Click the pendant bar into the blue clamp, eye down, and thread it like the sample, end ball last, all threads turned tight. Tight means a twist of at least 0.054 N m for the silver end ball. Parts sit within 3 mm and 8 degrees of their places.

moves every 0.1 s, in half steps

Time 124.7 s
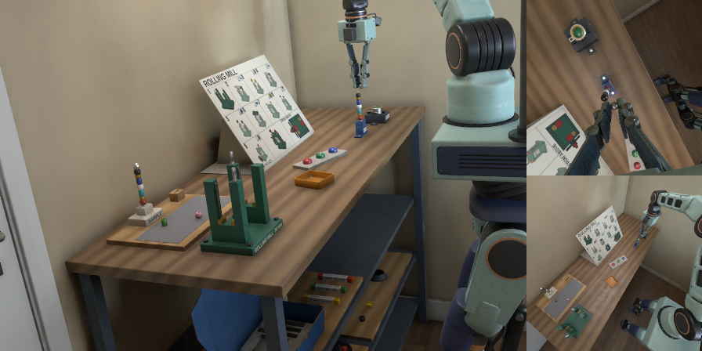C519 R562597706500600500583500445014e593502626

R500500500500404500500
R498500501500404500500
R500500500500404500500
R500500500502410499500
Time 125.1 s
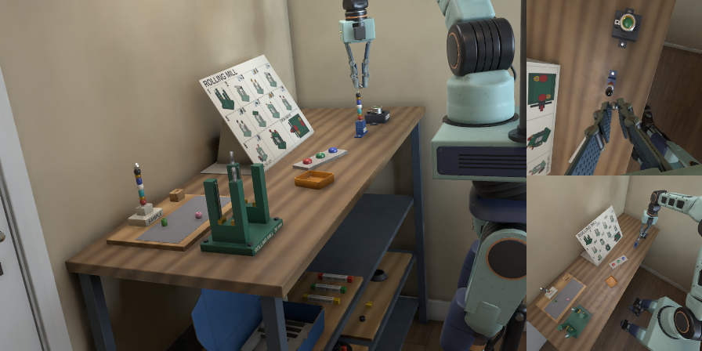C519 R562597706500600500600500505014e597503628

R500500500500444500500
R500500500500482500500
hold
hold
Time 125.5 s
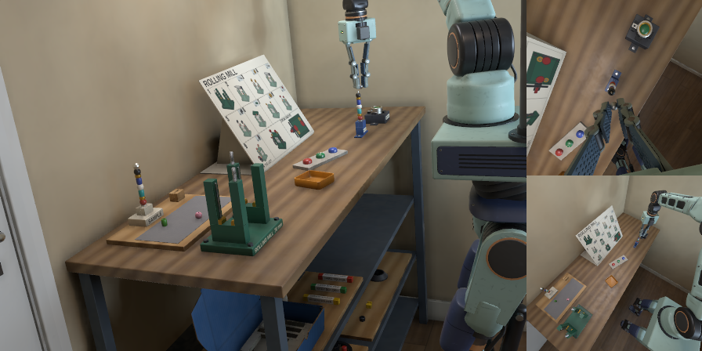C519 R562597706500600500595500530014e599504628

R498500511
R493502522
R492506524
R495506518
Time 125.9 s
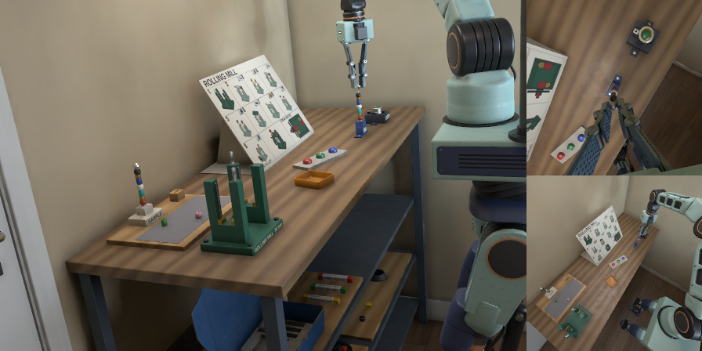C519 R561598710500600500596500529014e597508631

R497506509
R499508503
R500508500
R500508500
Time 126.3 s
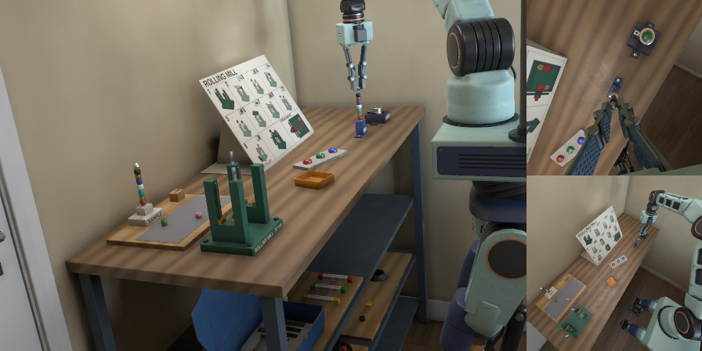C519 R561599711500600500596500529014e596509632

R500510500
R500510500
R500506500
hold
hold
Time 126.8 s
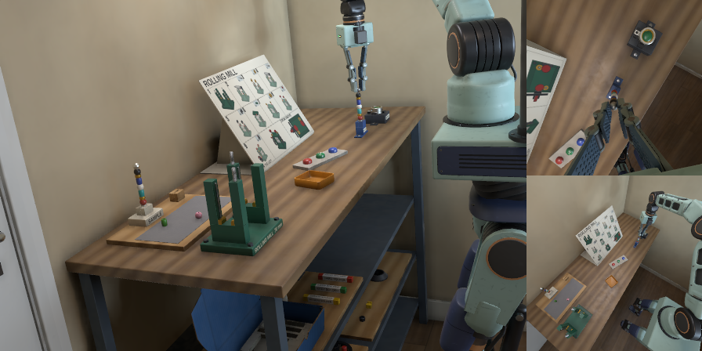C519 R561600711500600500596500529014e596509632

R500506500500544500500
R498504501500588500500
R498504501498606501500
R500504500498608501500
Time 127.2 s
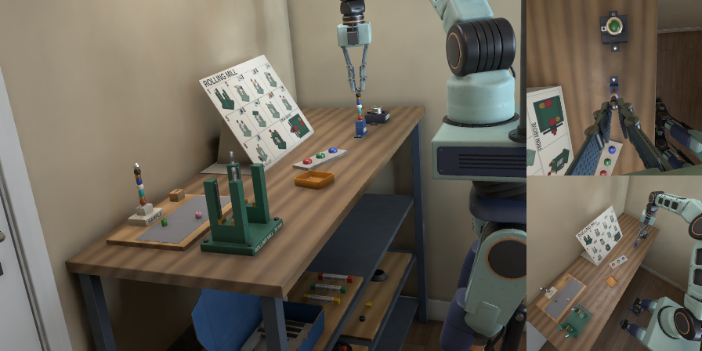C519 R561600711499600500595501468014e594509631

R500504500500608500500
R500504500500608500500
R500504500498608501500
R500504500498608501500
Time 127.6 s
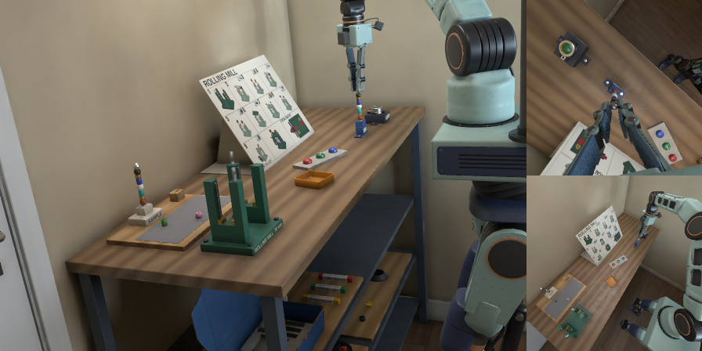C519 R561600711499600500543500409014e589507630

R502504499500608500500
R501504497500610500500
R501504497498608501500
R501504497498608501500
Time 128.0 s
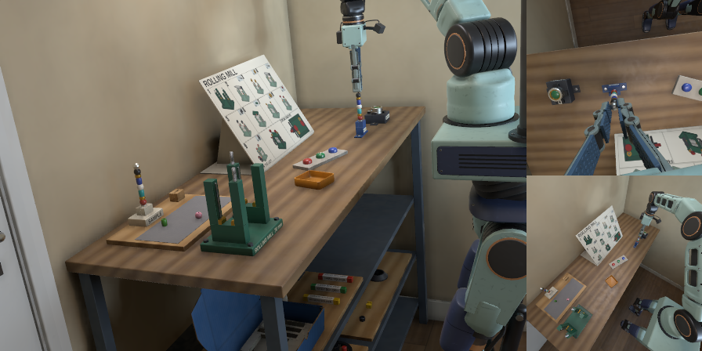C519 R561600711500600501463501407014e584507628

R501504497497606499500
R501504497497606499500
R499504496498608501500
R499504496498608501500
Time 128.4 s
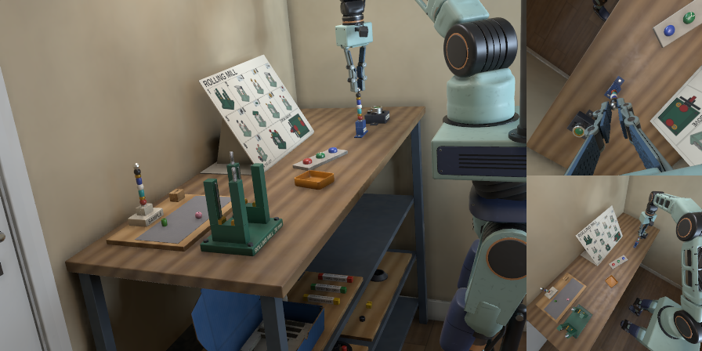C519 R561600711500600501411501454014e580507627

R499504496498606501500
R497504495498606501500
R497504495498608501500
R497504495497608502500
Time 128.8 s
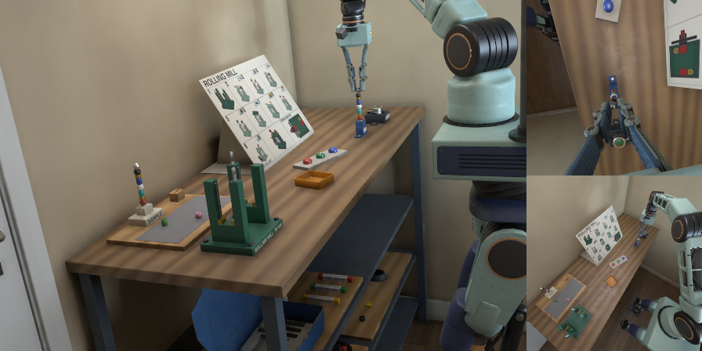C519 R561600711500600501409500541014e575508626

R497504495498606504500
R497504495498608501500
R495504496498610501500
R495504496498608501500
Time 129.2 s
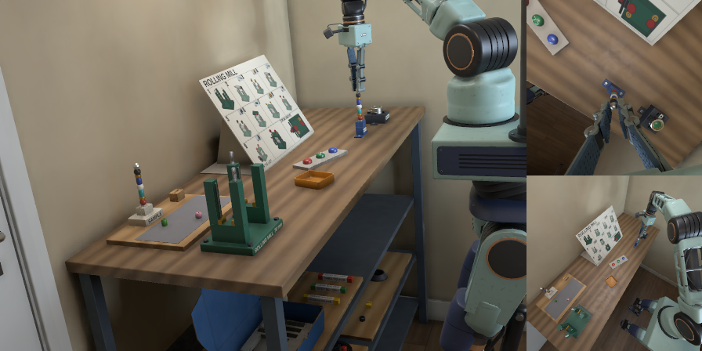C519 R562600711500600500467500594014e571509626

R495504496498608501500
R493504497498610501500
R493504497498608501500
R493504497499608503500
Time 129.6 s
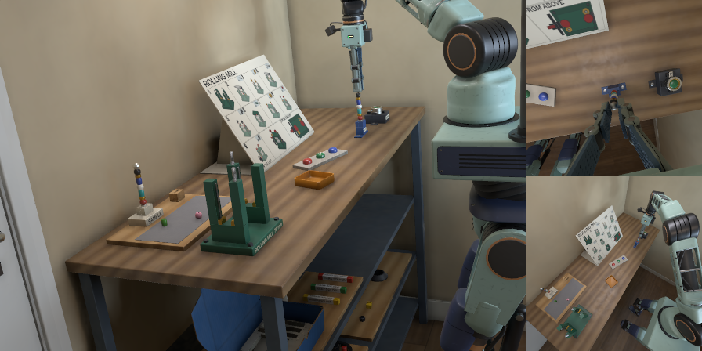C519 R562600711500600500545500589014e567511625

R493504497499608503500
R493504497498608501500
R494504499498608501500
R494504499498600501500
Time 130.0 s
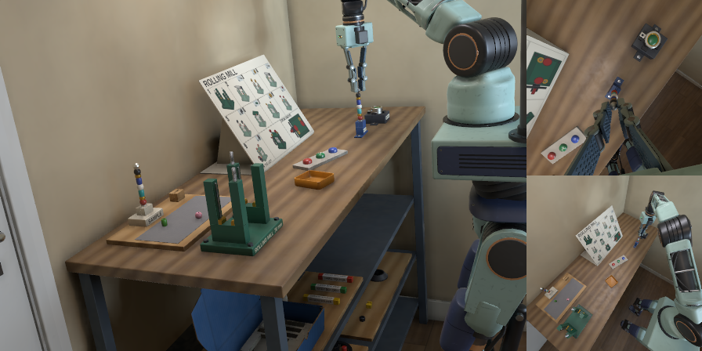C519 R562600711500600500596500529014e563513624

R494504499498562501500
R494504499498524501500
hold
hold
